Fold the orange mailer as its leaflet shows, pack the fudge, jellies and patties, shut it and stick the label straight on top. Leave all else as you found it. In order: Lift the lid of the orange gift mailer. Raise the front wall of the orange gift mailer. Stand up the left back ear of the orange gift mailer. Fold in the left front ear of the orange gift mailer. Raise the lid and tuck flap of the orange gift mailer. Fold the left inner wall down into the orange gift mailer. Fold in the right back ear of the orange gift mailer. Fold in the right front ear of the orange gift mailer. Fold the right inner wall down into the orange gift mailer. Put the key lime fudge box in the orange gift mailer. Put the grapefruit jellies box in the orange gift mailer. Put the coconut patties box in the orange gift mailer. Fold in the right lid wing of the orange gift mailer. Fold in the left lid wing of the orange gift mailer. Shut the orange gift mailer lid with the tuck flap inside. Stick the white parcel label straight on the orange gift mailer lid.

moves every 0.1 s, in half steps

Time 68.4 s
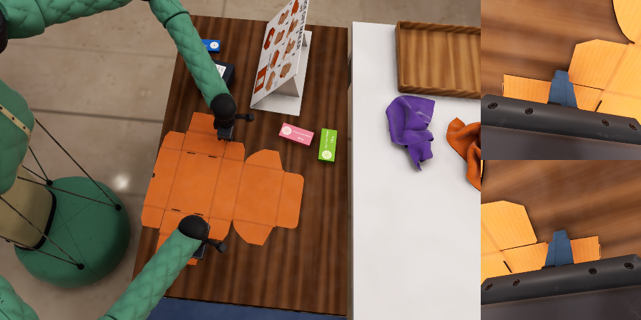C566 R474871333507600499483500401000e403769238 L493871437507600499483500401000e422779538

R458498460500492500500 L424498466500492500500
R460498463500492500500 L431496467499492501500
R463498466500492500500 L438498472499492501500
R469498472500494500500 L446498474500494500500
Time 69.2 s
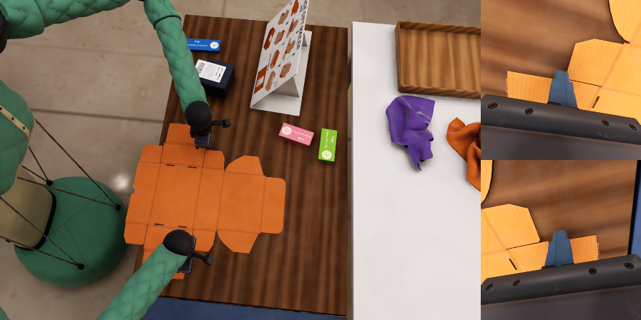C566 R466866323506600501489502401000e393766228 L475866429507600499493500400000e419781540

R538438493514518509500 L480440494500476503500
R542464489518524513500e510494507 L459470484500468503500e507500490
R542482486520526514500 L452488477500464503500
R547484487521528513500 L451490476500462503500
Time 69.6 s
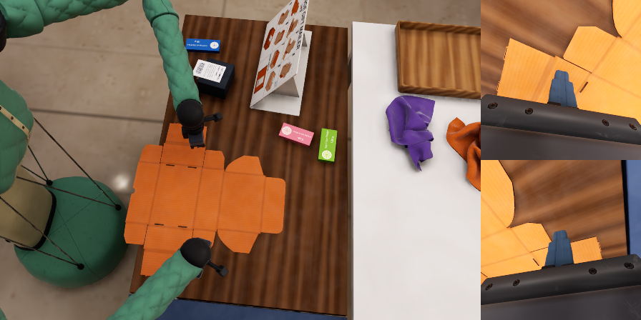C566 R475859321498599514471512405000e393763227 L468860425505600500517500401000e419779540

R542488489521528513500 L451492479499464504500
R545484489521528513500 L449490477497464503500
R542484489521528513500 L449490477499464501500
R542484489521528513500 L448492476499462501500
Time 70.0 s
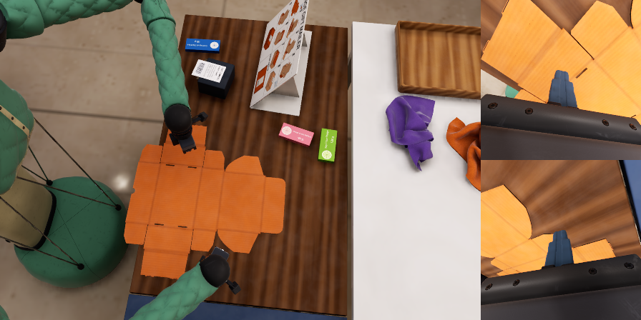C566 R485856318493595530450523416000e393765228 L457859420504600501543499410000e419783539

R545484489521528513500 L448494476499462504500
R547484490520528514500 L451494476499464504500
R548486492520528514500 L451496473499464501500
R548486494520526514500 L448496470499464501500
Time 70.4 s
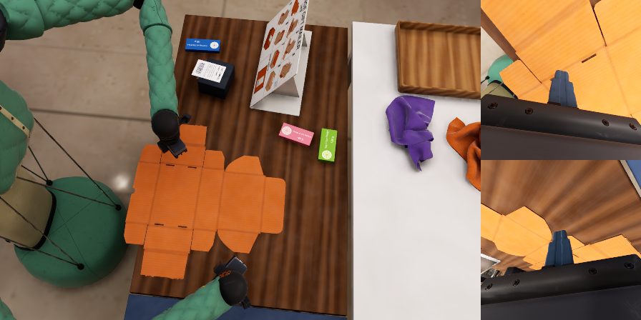C566 R496854316490589545432527432000e394769230 L447858414502600500566499425000e419788537

R545492497520526517500e532522533 L446498466499462501500
R547494502520524517500 L445502465500462503500
R548498509518524518500 L446506460499464501500
R548502511518522521500 L444510455499464501500
